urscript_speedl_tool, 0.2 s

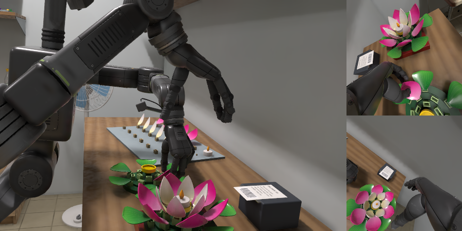R 49 123 610, 0 100 0, 97 0 25, 96, tips 15 -12 123, 21 106 124, 4 106 125, -13 107 122, -28 104 102. L 6 348 861, -20 96 21, -53 -28 80, 22, tips 15 -28 124, 24 -65 125, 6 -66 126, -10 -41 63, -21 -39 59. Base. Camera 425, 1 21 98, 100 -6 0

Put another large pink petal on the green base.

speedl(in_tool([0.000, 0.000, 0.000, 0.00, 0.00, 0.00]), a=5) # right
rq_move(0) # right
set_thumb([0.000, 0.000, 0.000]) # right
set_index([0.000, 0.000, 0.000]) # right
set_middle([0.000, 0.000, 0.000]) # right
set_ring([0.000, 0.000, 0.000]) # right
set_little([0.000, 0.000, 0.000]) # right
speedl(in_tool([0.001, 0.009, -0.085, 0.00, 0.00, 0.00]), a=5) # left
rq_move(195) # left
set_thumb([0.000, 0.000, 0.000]) # left
set_index([0.000, 0.000, 0.000]) # left
set_middle([0.000, 0.000, 0.000]) # left
set_ring([0.000, 0.000, 0.007]) # left
set_little([0.000, 0.000, 0.000]) # left
set_base([0.000, 0.000, 0.00])
